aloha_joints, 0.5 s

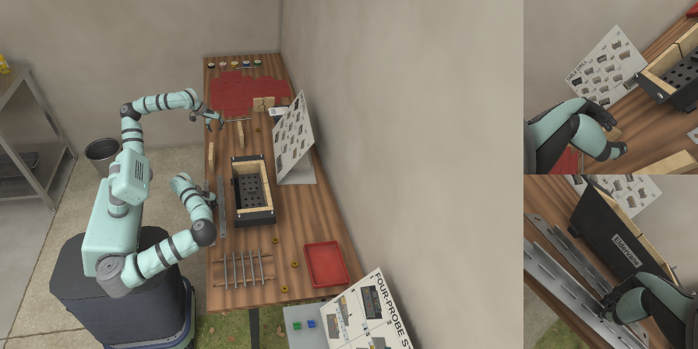R joints 122 14 -78 104 109 -121 155, 413 142 894, 0 -1 -100, 100 0 0, 0, tips 12 32 105, 21 42 106, 6 44 105. L joints 73 126 -35 108 132 -85 52, 460 450 1081, 0 0 -100, -98 -18 0, 28, tips 12 -19 104, 17 -60 105, 4 -60 106. Torso joints 124. Base. Camera 523 -783 2026, 9 69 -72, 99 -13 0
[1.274, 2.195, -0.604, 1.883, 2.302, -1.475, 0.914, 0.35, 0.012, -0.019, 0.104, 0.017, -0.060, 0.105, 0.004, -0.060, 0.106, 2.130, 0.250, -1.362, 1.808, 1.903, -2.110, 2.712, 0.00, 0.012, 0.032, 0.105, 0.021, 0.042, 0.106, 0.006, 0.044, 0.105, 0.124, 0.000, 0.000, 0.000]

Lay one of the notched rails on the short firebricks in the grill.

[1.274, 2.195, -0.608, 1.886, 2.299, -1.471, 0.913, 0.35, 0.013, -0.019, 0.105, 0.018, -0.060, 0.106, 0.004, -0.060, 0.106, 2.226, 0.392, -1.233, 1.666, 2.112, -2.198, 2.462, 0.00, 0.015, 0.054, 0.096, 0.018, 0.034, 0.102, 0.005, 0.037, 0.102, 0.125, 0.000, 0.000, 0.000]
